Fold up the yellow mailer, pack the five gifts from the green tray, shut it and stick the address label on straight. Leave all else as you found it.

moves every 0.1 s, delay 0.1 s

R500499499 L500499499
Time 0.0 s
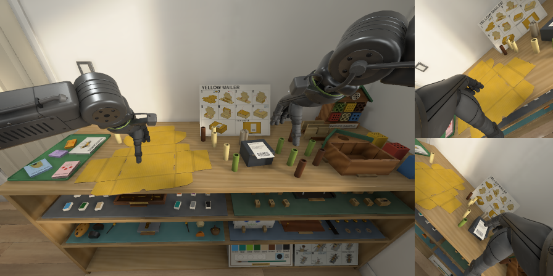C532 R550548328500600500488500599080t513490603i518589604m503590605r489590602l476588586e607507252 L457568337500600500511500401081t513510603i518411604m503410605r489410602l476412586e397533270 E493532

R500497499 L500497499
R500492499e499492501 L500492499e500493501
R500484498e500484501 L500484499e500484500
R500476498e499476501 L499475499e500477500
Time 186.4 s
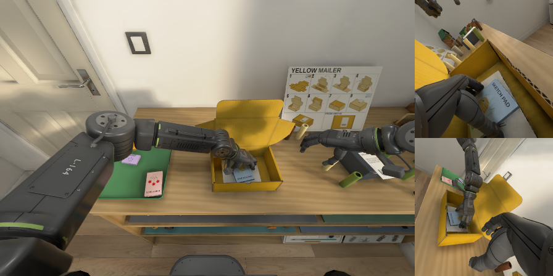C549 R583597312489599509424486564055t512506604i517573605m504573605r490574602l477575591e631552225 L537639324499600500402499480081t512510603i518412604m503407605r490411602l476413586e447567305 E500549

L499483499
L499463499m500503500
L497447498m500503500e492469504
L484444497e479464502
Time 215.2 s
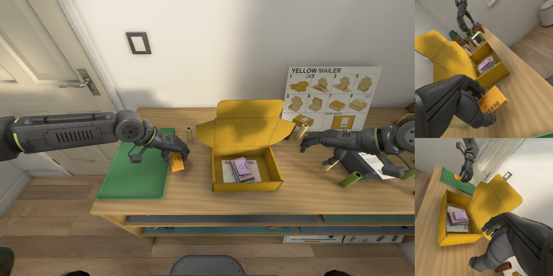C549 R583597312489599509424486564055t512506604i517573605m504573605r490574602l477575591e632552225 L481615320499600500403499478036t513484604i517436605m503436605r490437602l477439592e398550286 E500549

L566499503
L566500504500501499500
L566500505
L566499505501501499500e559503526
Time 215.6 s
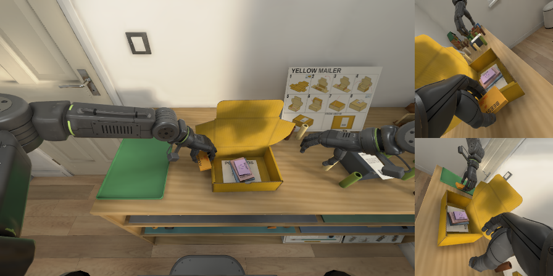C549 R583597312489599509424486564055t512506604i517573605m504573605r490574602l477575591e632552225 L502616321499600499402499479036t513484604i517436605m503436605r490437602l477439592e412550297 E500549

L565500505e562504522
L565501506501501499500e562504517
L557512505
L542530503
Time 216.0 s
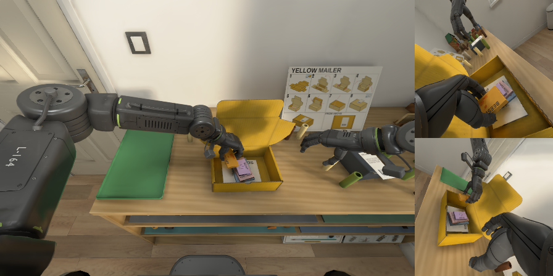C549 R583597312489599509424486564055t512506604i517573605m504573605r490574602l477575591e631552225 L525616323499600499402499480036t513484604i517436605m503436605r490437602l477439592e433551305 E500549

L524539501
L510535501
L502524500
L499515500
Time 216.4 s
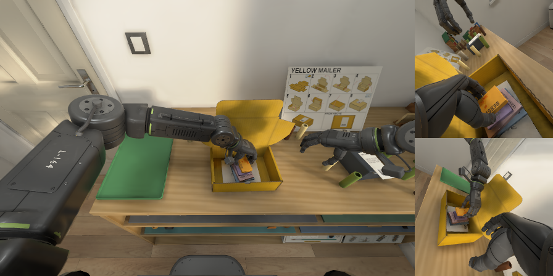C549 R582597312489599509424486564055t512506604i517573605m504573605r490574602l477575591e631552225 L537628324500600499402499480036t512484604i517436605m503436605r490437602l477439592e445560306 E500549

L499508499
L499504499
hold
hold
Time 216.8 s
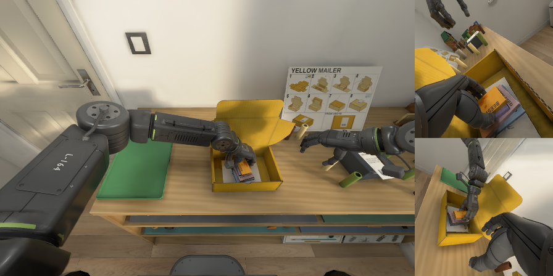C549 R583597312489599509424486564055t512506604i517573605m504573605r490574602l477575591e631552225 L537631324500600499402500480036t512484604i517436605m503436605r490437602l477439592e446562306 E500549

hold
Lt500493499i500504499m500502499r500501500
Lt499500500i500501500m500501500r500500501
Lt500501500i500499500m500499500r500499500l500499500
Lt500501500i500498500m500498500r500498500l500498500
Lt500502500i500497500m500497500r500497499l500497500
Lt500503500i500497500m500497500r500497500l500496500
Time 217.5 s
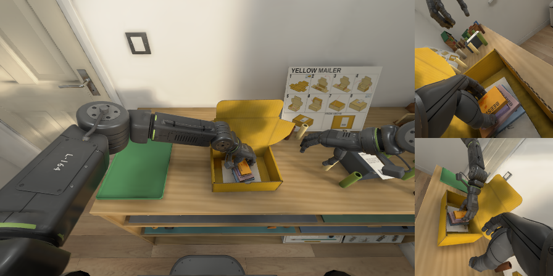C549 R583597312489599509424486564055t512506604i517573605m504573605r490574602l477575591e631552225 L537631324500600500402500480039t512487605i517434605m503435605r490435602l477438592e446562306 E500549

Lt500507500i500494500m500494500r500493500l500489500
hold
Lt500504500i500497500
hold
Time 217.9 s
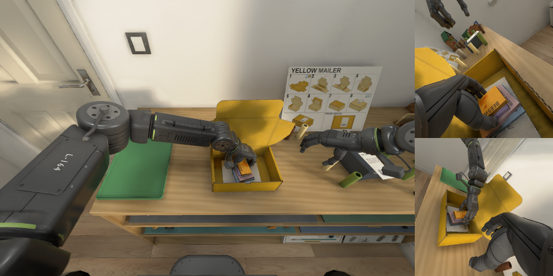C549 R583597312489599509424486564055t512506604i517573605m504573605r490574602l477575591e631552225 L537631324500600500402500480051t512493605i518429605m503429605r490429602l476427592e446562306 E500549

L499496499
L499489499
L496474499
L491455498500498500500e487471501
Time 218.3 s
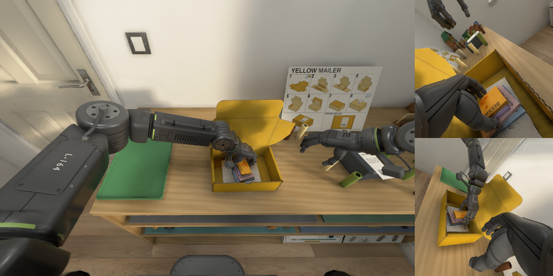C549 R583597312489599509424486564055t512506604i517573605m504573605r490574602l477575591e631552225 L537629324500600500402500480052t512493605i518429605m503429605r490428602l476427592e445560306 E500549

Re500499501 L476450496501494499500e471465498
L456460494502489497500e453470493
L439475492502485496500e435480485
L430483491502483495500
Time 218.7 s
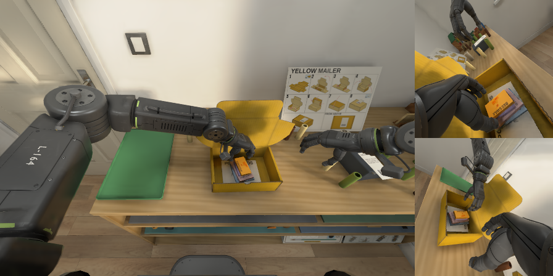C549 R582598312489599509424486564055t512506604i517573605m504573605r490574602l477575591e631552225 L527615324502600502404502472052t512493605i518429605m503428605r490428602l476427592e429549304 E500549

L427487490502482495500
L427488490502482495500
L428490489502482496500
L428490489502482496500e436502449
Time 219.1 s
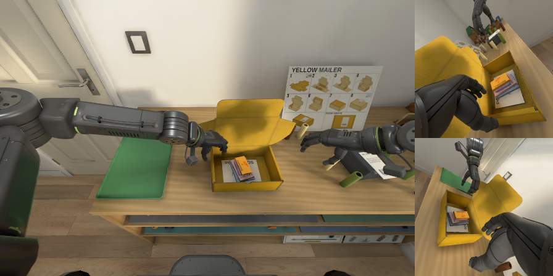C549 R583596312489599509424486564055t512506604i517573605m504573605r490574602l477575591e632552225 L502609321508599506413510452052t512493605i518429605m503428605r490428602l476427592e404549291 E500549

L428490490502482496500
L427489490502482496500
L441492492501485497500
L464495494
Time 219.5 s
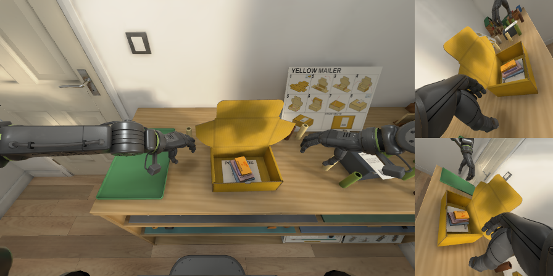C549 R583597312489599509424486564055t512506604i517573605m504573605r490574602l477575591e632552225 L481606319511599511425516436052t512493605i518429605m503428605r490428602l476427592e388551276 E500549

L486498497500496500500
hold
hold
L500500499
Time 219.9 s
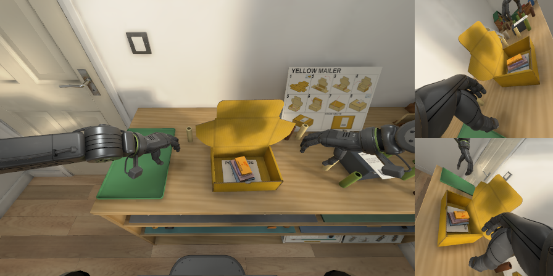C549 R583597312489599509424486564055t512506604i517573605m504573605r490574602l477575591e632552225 L472605318512599512430517430052t512493605i518429605m503428605r490428602l476427592e382551267 E500549

B498497500
B494487501
B488473502
B482460503
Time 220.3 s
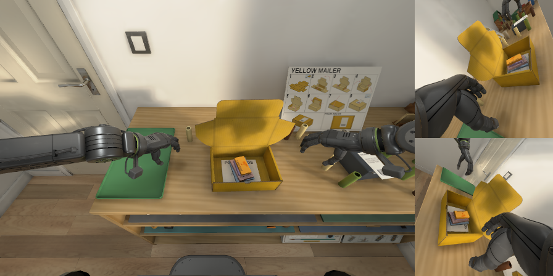C549 R584597311490599509424487564055t512506604i517573605m504573605r490574602l477575591e636552224 L472605317512599512430517430052t512493605i518429605m503428605r490428602l476427592e386551265 E500549

B478452504
B476447504
B476448504
B479453504
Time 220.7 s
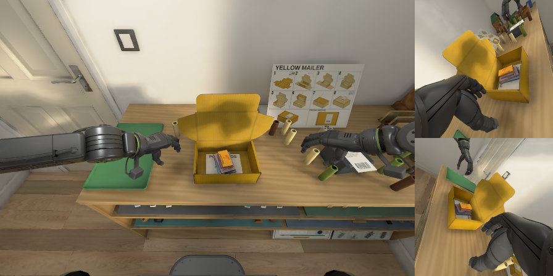C549 R583597312489599509424486564055t512506604i517573605m504573605r490574602l477575591e634552224 L472605317511599512430517430052t512493605i518429605m503428605r490428602l476427592e384551266 E500549

B483462504
B488474502
B494488501
hold
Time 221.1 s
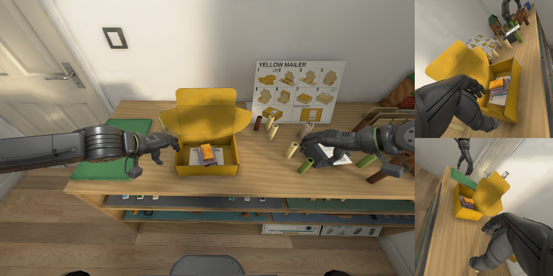C549 R582597312489599509424486564055t512506604i517573605m504573605r490574602l477575591e630552226 L471605318511599512430517430052t512493605i518429605m503428605r490428602l476427592e380551267 E500549

hold
hold
hold
hold
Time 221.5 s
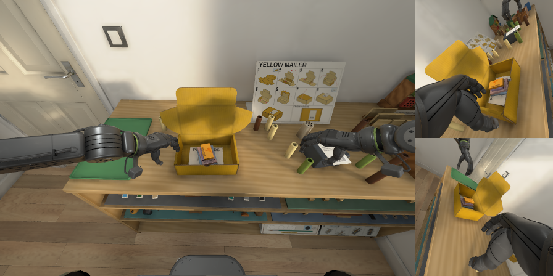C549 R583597312490599509424486564055t512506604i517573605m504573605r490574602l477575591e633552225 L472605318512599512430517430052t512493605i518429605m503428605r490428602l476427592e383551267 E500549

hold
hold
hold
hold
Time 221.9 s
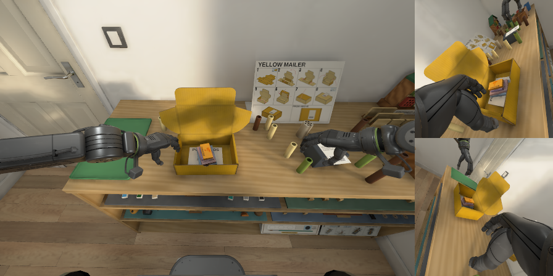C549 R583597312489599509424486564055t512506604i517573605m504573605r490574602l477575591e632552226 L472605318512599512430517430052t512493605i518429605m503428605r490428602l476427592e382551267 E500549

hold
hold
R500497499 L500497499
R499491499e500492501 L499491499e500492501
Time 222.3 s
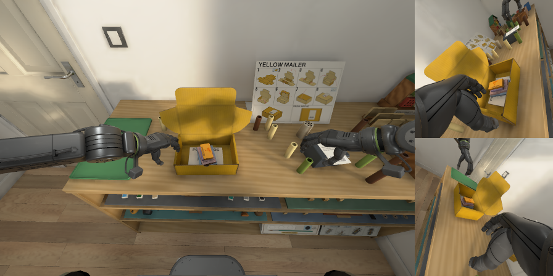C549 R583597312489599509424486564055t512506604i517573605m504573605r490574602l477575591e632552225 L472605318512599512430517430052t512493605i518429605m503428605r490428602l476427592e382551267 E500549

R499483499e500483501 L499483499e500483501
R499477499e500475501 L499477499e500476501
R500477499e500476501 L500477499e500477501
R500482499e500482501 L500483499e501483500
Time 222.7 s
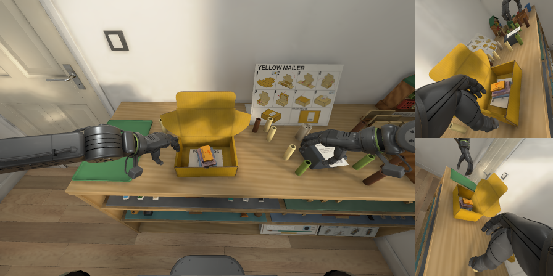C549 R583597312489599509424486564055t512506604i517573605m504573605r490574602l477575591e632552225 L472605318512599512430517430052t512493605i518429605m503428605r490428602l476427592e382551267 E500549

L500491499
hold
hold
hold
